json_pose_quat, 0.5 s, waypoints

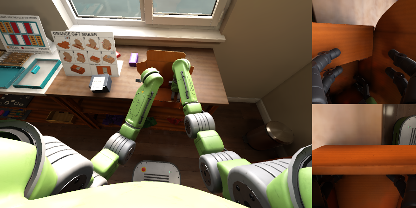R 584 -85 17, 0 0 -100, -100 2 0, 84, tips 18 -49 146, 18 50 146, -18 50 147, -18 -50 146. L 593 59 124, 61 3 -79, 79 -3 61, 84, tips 19 50 147, 18 -50 147, -18 -49 147, -18 50 146. Base. Head 4 59. Camera 96 7 697, 52 4 -86, 8 -100 0
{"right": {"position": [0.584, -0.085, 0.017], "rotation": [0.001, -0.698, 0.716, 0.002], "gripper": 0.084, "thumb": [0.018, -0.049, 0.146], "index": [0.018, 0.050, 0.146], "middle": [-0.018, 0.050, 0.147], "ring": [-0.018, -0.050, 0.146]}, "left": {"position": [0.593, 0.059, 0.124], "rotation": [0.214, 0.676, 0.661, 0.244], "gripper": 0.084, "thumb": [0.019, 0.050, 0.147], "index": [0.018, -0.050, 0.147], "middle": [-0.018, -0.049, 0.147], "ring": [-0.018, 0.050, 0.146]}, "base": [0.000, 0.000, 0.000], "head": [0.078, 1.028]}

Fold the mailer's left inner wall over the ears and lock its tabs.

{"right": {"position": [0.583, -0.087, 0.004], "rotation": [-0.001, -0.701, 0.714, 0.000], "gripper": 0.070, "thumb": [0.018, -0.050, 0.146], "index": [0.018, 0.044, 0.147], "middle": [-0.018, 0.054, 0.147], "ring": [-0.018, -0.056, 0.147]}, "left": {"position": [0.593, 0.051, 0.081], "rotation": [0.187, 0.665, 0.672, 0.266], "gripper": 0.085, "middle": [-0.018, -0.051, 0.147]}, "base": [0.001, 0.000, 0.000], "head": [0.078, 1.026]}
